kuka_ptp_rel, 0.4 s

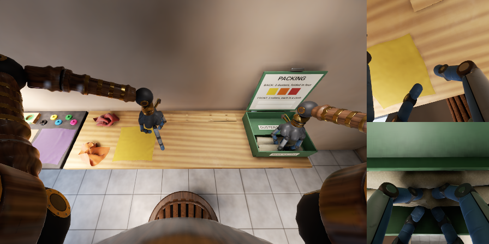R joints 77 87 -126 91 -90 68 -31, 479 -618 52, -24 0 -97, -69 -71 17, 33, tips 0 -27 177, 26 -2 177, -2 26 177, -25 2 176. L joints 43 93 -121 119 -104 61 14, 550 174 130, 0 0 -100, 42 -91 0, 39, tips 0 30 179, 143 0 160, 0 -30 178, -145 0 159. Torso joints 460. Base. Head 0 56. Camera 107 -2 872, 56 0 -83, 0 -100 0

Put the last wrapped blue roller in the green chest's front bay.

R: PTP_REL {A1 0.11, A2 0.14, A3 0.02, A4 0.17, A5 0.04, A6 0.02, A7 0.01}
R: GRIP(50.4)
R: SET_thumb({thumb_x 0.0, thumb_y -5.3, thumb_z 1.6})
R: SET_index({index_x 10.0, index_y 0.8, index_z 2.4})
R: SET_middle({middle_x 0.3, middle_y 9.1, middle_z 2.0})
R: SET_ring({ring_x -9.1, ring_y -0.2, ring_z 2.4})
L: GRIP(39.7)
